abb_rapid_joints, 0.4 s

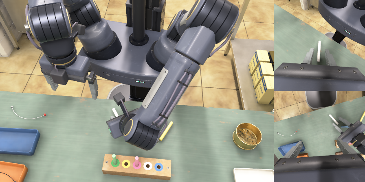R joints -35 26 -6 85 -15 80 33, 441 -60 202, 0 0 -100, 0 100 0, 110. L joints -7 46 1 90 15 76 47, 402 47 39, -53 -47 -71, -66 75 0, 36. Torso joints 467. Camera 783 215 728, -58 -16 -80, -26 97 -1
T_ROB_R: MoveAbsJ [-34.7,26.0,-6.3,84.9,-15.0,79.6,32.9], vmax, fine, tool0;
T_ROB_R: g_MoveTo 110.0;
T_ROB_L: MoveAbsJ [-6.5,46.2,0.8,89.5,15.0,75.9,46.9], vmax, fine, tool0;
T_ROB_L: g_MoveTo 35.7;
Set_torso [467.3];

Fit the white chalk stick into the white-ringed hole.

T_ROB_L: MoveAbsJ [-5.6,48.4,0.7,89.9,14.9,73.2,45.0], vmax, fine, tool0;
